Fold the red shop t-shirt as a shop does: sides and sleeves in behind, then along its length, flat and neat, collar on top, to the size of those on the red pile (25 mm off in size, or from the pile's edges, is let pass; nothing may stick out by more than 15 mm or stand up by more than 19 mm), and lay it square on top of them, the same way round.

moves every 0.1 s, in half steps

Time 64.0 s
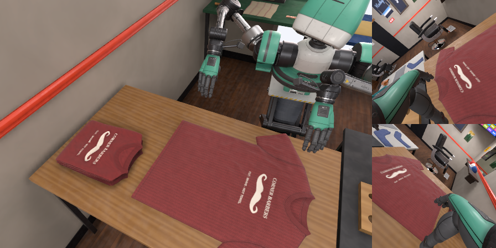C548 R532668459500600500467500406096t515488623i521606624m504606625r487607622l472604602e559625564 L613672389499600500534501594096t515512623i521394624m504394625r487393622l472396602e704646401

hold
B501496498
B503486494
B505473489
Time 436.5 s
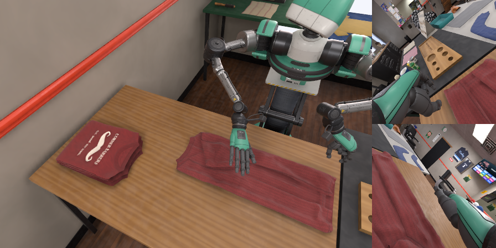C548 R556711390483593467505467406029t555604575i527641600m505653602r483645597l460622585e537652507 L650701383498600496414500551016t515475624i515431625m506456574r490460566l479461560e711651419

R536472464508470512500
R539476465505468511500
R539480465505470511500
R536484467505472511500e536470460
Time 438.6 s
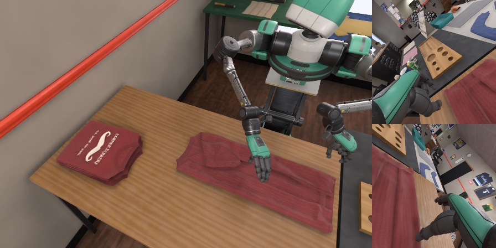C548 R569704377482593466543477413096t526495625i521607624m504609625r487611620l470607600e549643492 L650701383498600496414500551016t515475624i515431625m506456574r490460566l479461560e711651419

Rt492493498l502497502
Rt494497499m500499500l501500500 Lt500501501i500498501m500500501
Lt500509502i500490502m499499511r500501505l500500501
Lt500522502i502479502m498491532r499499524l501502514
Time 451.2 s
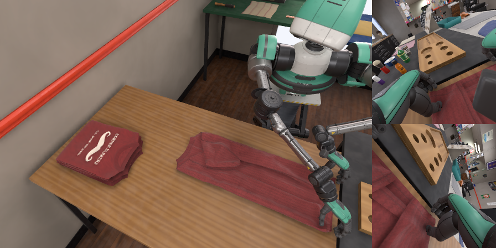C548 R634733328482591462588499453034t515522624i521571625m504571625r488572622l472574609e586670430 L658732377495596472410507542034t515478625i521429625m504428625r488428621l472426609e712654404

R501504502 L500504500
R500506500 L501506502
R500506500t500501500 L501506502
R500506500 L500506500
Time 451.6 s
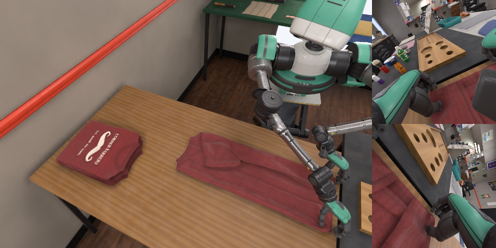C548 R634733329482591462588499453034t515522624i521571625m504571625r488572622l472574609e586671430 L658733377495596472410507542034t515478625i521429625m504428625r488428621l472426609e712654404

R500506500 L500506500
L500506500
R499506498 L500506500
hold
R499506498
Rt502501500
hold
R499506498 Lt498501500
Rt503501500
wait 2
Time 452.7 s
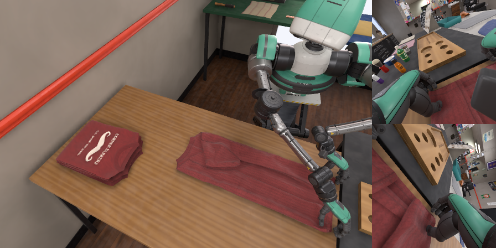C548 R634734329481591462588499453034t514522624i521571625m504571625r488572622l472574609e587671430 L658734377494596472409507542034t516477624i521429625m504428625r488428621l472426609e712655404

Rt502502500i500499500r500495500l500496500 Lt499498500i500501500m500501500r500505500l500504500
Rt502508499i500496499m500499500r500494500l500494500 L502506499t500493498i500504499m500502499r500506500l500506500
Rt502515497i500493498m500497499 Lt500488497i500507498m500503499
Rt503518496i500492498m500495499 L501506497t500488497m500503499r500503500
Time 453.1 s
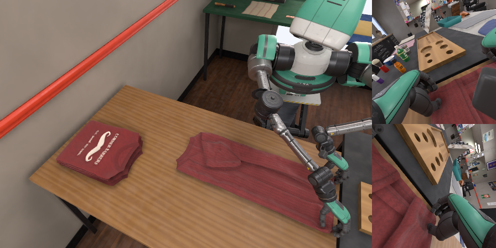C548 R634734329481591462588499453022t514531623i521566624m504569624r488566622l472568609e587671430 L658734377494596472410507542022t516469622i521435624m504431624r488434621l472432609e712655404

Rt503510498i500496500r500498500l500498500 Lt500493499i500503500
R500506500t502498501i500501501m500499501r500498500l500498500 L500504500t500498500l500502500
Rt501495502m500500501r500497500l500497500 Lt499501501m500501500r500502500
R500506500t501495502r500497500 L500504500t499503501i500499500l500503500
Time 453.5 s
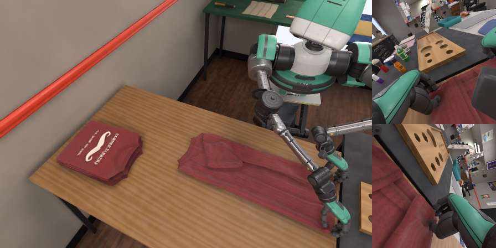C548 R634734329482591462588498453016t514534622i520564624m504567625r488564622l472565609e587671430 L658734377495596472410507542017t517466622i521436624m504432624r488436621l472434609e712655403

Rt501495502l500498500 Lt498504502m500501501r500502500
L502506499t498505502i500499501
Rt501496501r500499500l501499500 Li500499501r500501500
R497508499m500499500 Lr500502500l501501500
Rt502496501i500501501 Lt498505501r500501500
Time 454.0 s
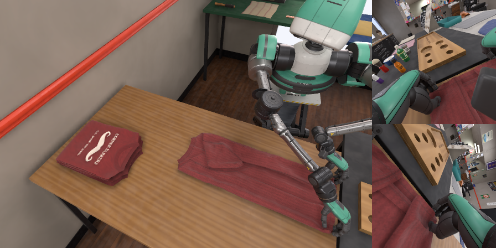C548 R634734329482591462588498453018t513532623i520564624m504567625r488561622l473564609e587671430 L658734377495596472409507542018t517466623i521434625m504433625r488438621l472436609e712655403

Rt502495501i501502501m500501500r500503500l500503500 L499506498t498506501i500499500r500498500l500498500
Rm500500501r500505500l500504500 Lm500501500r500496500l500496500
Rr500505500l500505500 Lt498506502r500495500l500495500
Rt502499501i500501501r500499500l500499500 Lt498503501i500501500r500501500l500501500
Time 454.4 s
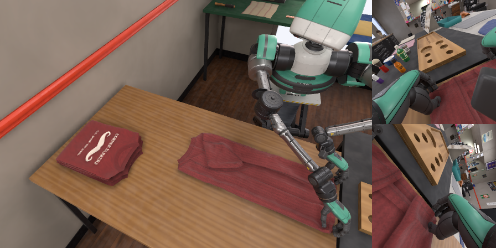C548 R634734329482591462588498453020t514530623i521564625m504567626r488566622l473568609e587671430 L658734377495596472409507542018t517467623i521434625m504433625r488434621l473432609e712655403

R497508499t502507499i500498500m500498499r500496500l500496500 Lt499496500i500505499m500502499r500504500l500504500
Rt503513497i500494499m500496498r500495500l500495500 Lt500490497i500508498m500504499
Lt500489497i500508498m500504499r500503500l500503500
Rt502512496i500492498m500496499r500498500l500498500 Lt500487496i500508498m500505499r500502500l500502500
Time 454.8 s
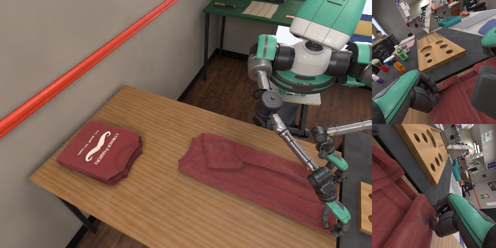C548 R634734329482591462588498453008t515540621i521561624m504563624r488561622l473563609e587671430 L658735377495596472410507542004t517458621i521441624m504437624r488439621l472437609e712655403

Rr500498500l500498500 Lt500492497r500502500l500502500
Rt502512496i500491497m500496499 L500506500t500489496i499508498m500504499r500503500l500502500
Rr500498500 Lt500491497i499507498l500502500
Rt503516493i499489496m500495498l500499500 Lt501485494i499510497m500505499r500503500l500502500
Ri499488496r500498500l500498500 L497506499501500502500t501486494m500506499r500504500l500503500
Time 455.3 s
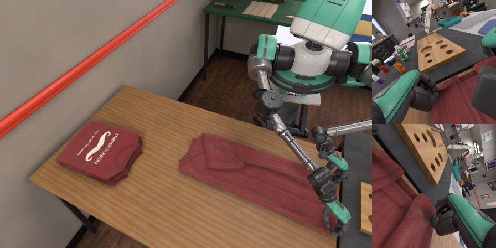C548 R634734329482591462588498453001t515544621i521559624m504560624r488559622l472561609e587671430 L658735377495596472410508542002t517457621i520441624m504439624r488440621l472440609e712655403

Rt504520490i499485495m500494498 Lt501482492i500513496m501507498
Li500513495r500503500
Rt504523489i500484494m501493498r500499500l500499500 Lt502478489i499516494m501508497r500503500l500502500
Rt505524487i500483493m501492497r500498500l500498500 Lr500503500
Lt502476487i499518493m500509496
Rt504524487i500482493m500491497 Lt503475486i500519492m500509496r500503500
R497508499l500499500 Lm500510496l501501500
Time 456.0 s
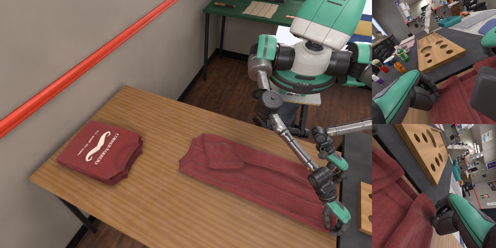C548 R634734329482591462588498453000t515544621i521559625m504560624r488555622l472557609e587671430 L658734377495596472410507542000t517456621i520441625m504441625r488444622l472444609e712655403

Rt504525487r500499500 L500506500t503474486
Ri498482493m500491496l500499500 Li499520492r500503500
Rr500499500 Ll500501500
Rt504526486i498481492m501490496r500499500l500499500
L497506499m500510496
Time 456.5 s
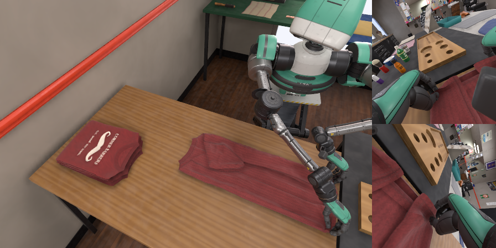C548 R634734328482591462588498453000t516544621i523558625m504560625r488554622l472556609e587671430 L658734377495596472410507542000t517456621i520441625m504442625r488446622l473445609e712655403

Li500521491l500501500
Lt503473486r500502500
Rr500499500
Lt500472485i492519492
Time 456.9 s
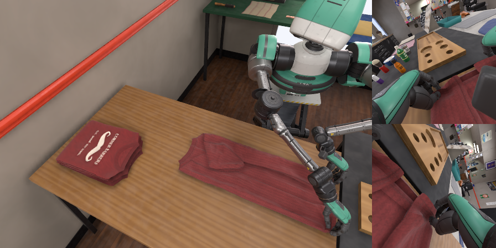C548 R634733328482591462588497453000t516544621i524558625m504560625r488553622l472556609e587671430 L658734377495596472410507542000t521456622i528442625m503442625r488447622l472446609e712655403

R497508502 L497502499i491519492m502511495r500502500l500501500
R497498502503498501500 L497492499502500503500i494521491
R495488503504498502500 L497482499502502506500i500523491
R494476502l500499500e490494499 L498472501502502506500t502475486i502521491m500509496r500501500
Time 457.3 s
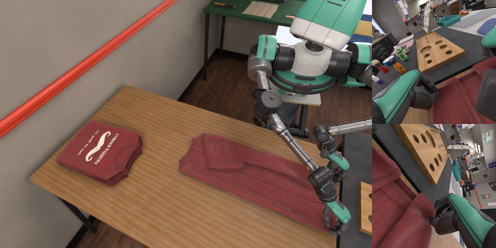C548 R634732329482591463589499454000t517544621i525558625m504560625r488553622l472556609e586670430 L657732377492596474410505543000t518455622i520441626m505444625r488448622l472447609e713655404

R495468503503500501500t502521490i495485494m500491496 L498468504502502506500t501482492i503517494m500506497
R493464504t501513495i496489497m500493498 L495464503503502505500t498490496i499513496m500504499
R492462503t501509497i497491497m500495498 L494462502503500505500i497512496l500501500
R492462503m500495498 L492462503502500503500r500501500
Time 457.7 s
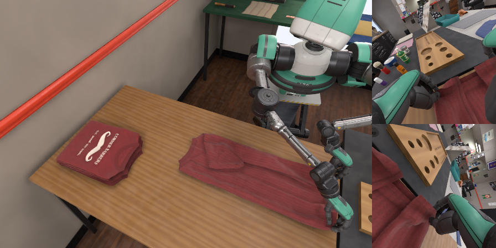C548 R632725329482591464589499454001t515543622i522558625m504559625r488553622l472555609e582668430 L656724377488596476410500544000t519456622i521441626m504445625r488449622l472447609e716651405

R491460504i499490497m500494498r500499500 L491460504i499513496e504480502
R489458505t502511496 L490458507e497476502
R486456507 L488456508e494476502
R484456508l500499500 L486456507t498488495
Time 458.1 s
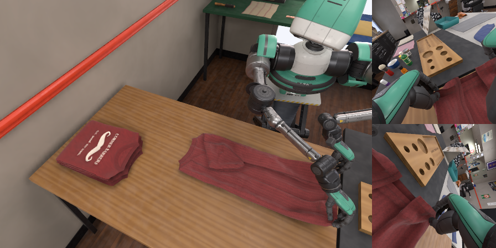C548 R630716331482591464589499454000t515542623i522558626m504558626r488552622l472555609e578663430 L654716379488596476410500544000t519457623i521442627m504445625r488450622l472448609e716647405

R481458508 L484458508i499512495
R483456507 L481454508
R482456509 L481456510e487474502
R481456510 L481456510e482460505
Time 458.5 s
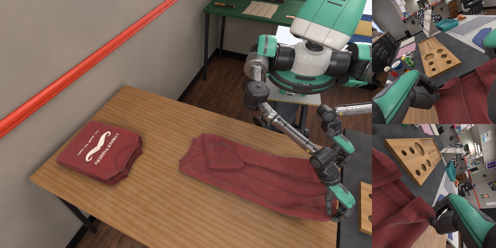C548 R626707332482591464589499454000t515542623i522558626m504558626r488552622l472554609e572659431 L650706381488596476410500544000t519456623i521442626m504445625r488450622l472448609e714643405

R481456510 L479456512e478452507
R478458510 L478458510e479448512
R479462512 L479462512e479452512
R478460510 L479460512e478452514
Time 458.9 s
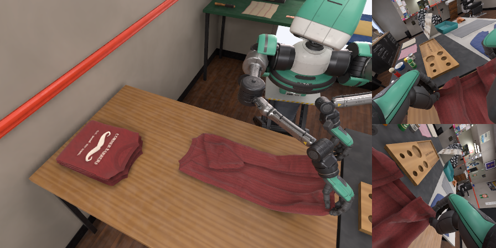C548 R622698335482591464589499454000t515542623i522558626m504558626r488552622l472554609e567654433 L645698383488596476410500544000t519456623i521442626m504445625r488450622l472448609e709632407

R478464510 L479462512e478452517
R479462509 L478464510e474452519
R479466512 L478466510e474456519
R481466510 L481466510e478456522
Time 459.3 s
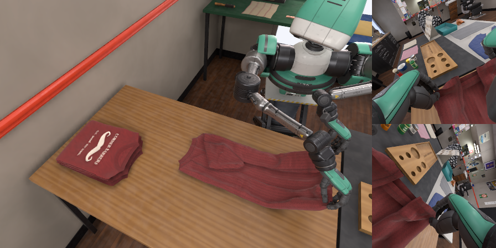C548 R617691337482591464589499454000t515542623i522558626m504558626r488552622l472554609e562651435 L641690385488596476410500544000t519456623i521442626m504445625r488450622l472448609e704623411

R481472510 L481470510e478456524
R482474509 L482474509e478460524
R481476508 L484476508e480470520
R484478508 L484478508e486480514
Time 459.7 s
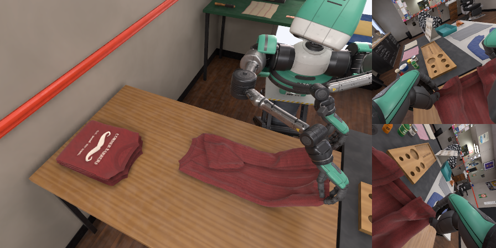C548 R613685339482591464589499454000t515542623i522558626m504558626r488552622l472554609e559648437 L637685387488596476410500544000t519456623i521442626m504445625r488450622l472448609e699615416

R487486506 L488484508
R495492503
hold
hold
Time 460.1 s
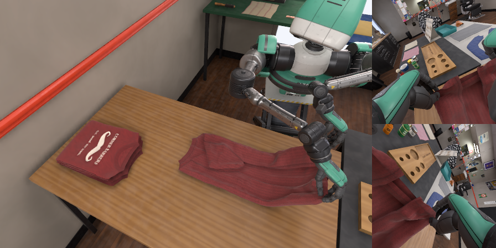C548 R612684339482592464589499454000t515542623i522558626m504558626r488552622l472554609e557648437 L636683387488596476410500544000t519456623i521442626m504445625r488450622l472448609e698613417

hold
L500498500
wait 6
B500498500
R500498500 B499494500
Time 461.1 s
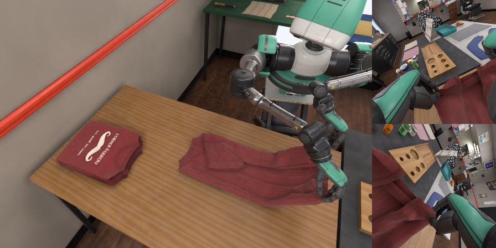C548 R612684339482592464589500454000t515542623i522558626m504558626r488552622l472554609e557648437 L636683387488596476410500544000t519456623i521442626m504445625r488450622l472448609e698613417

L498500501 B497487500
B495480500
B494473500
B492467500
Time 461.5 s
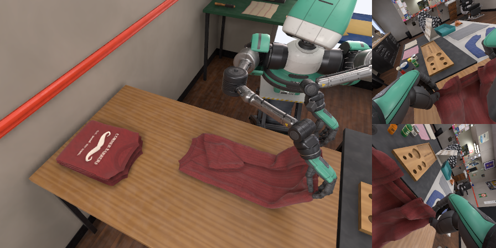C548 R604684343482592464589500454000t515542623i522558626m504558626r488552622l472554609e550648441 L627683392488596476410500544000t519456623i521442626m504445626r488450622l472448609e691613420

B491461500
B490456500
B489451500
B488448500
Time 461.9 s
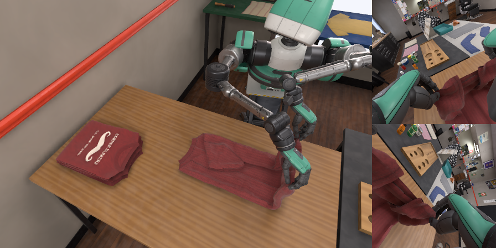C548 R586684352482592464589500454000t515542623i522558626m504558626r488552622l472554609e534648449 L610684400488596476410500544000t519456623i521442626m504445626r488450622l472448609e674613429

B488445500
B487443500
B487441501
B487441501
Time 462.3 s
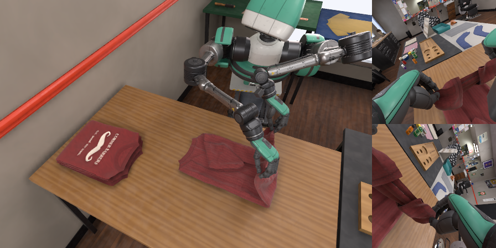C548 R564684363482592464589499454000t515542623i522558626m504558626r488552622l472554609e512648460 L588683411488596476410500544000t519456623i521442626m504444626r488450622l472448609e652613439

B487441500
B487443500
B487445500
B488448500
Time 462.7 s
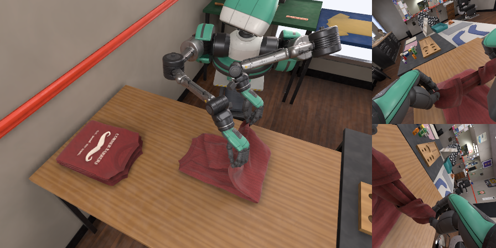C548 R542684374482592464589499454000t515542623i522558626m504558626r488552622l472554609e490648471 L566683422488596476410500544000t519456623i521442626m504444626r488450622l472448609e630613450

B489452500
B491457500
B492462500
B493467500
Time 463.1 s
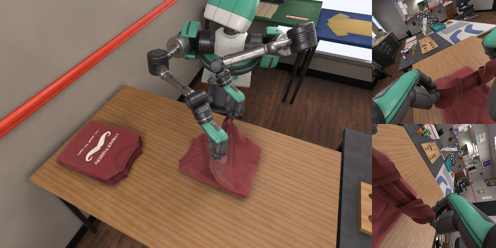C548 R526684382482592464589499454000t515542623i522558626m504558626r488552622l472554609e473648479 L549683430488596476410500544000t519456623i521442626m504444626r488450622l472448609e613613459

B494474500
B495481500
Ri499490496 B497488500
B498494500
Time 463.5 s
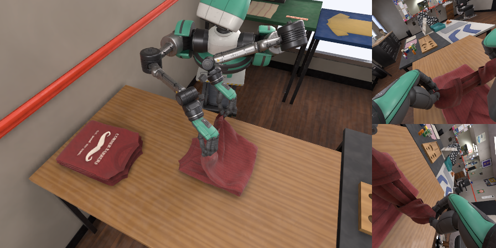C548 R519684385482591464589499454000t515542623i522557626m504558626r488552622l472554609e465648483 L542683434488596476410500544000t519456623i521442626m504444626r488450622l472448609e605613463

hold
hold
hold
hold
